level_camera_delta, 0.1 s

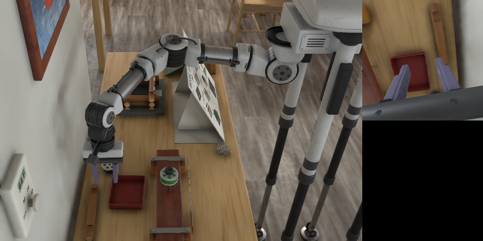R -198 943 892, 1 99 -11, -100 0 -7, 45. Base. Camera 1094, 2 63 78, 100 -3 0

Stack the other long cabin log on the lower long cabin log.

R472513537508499501500 B500500500
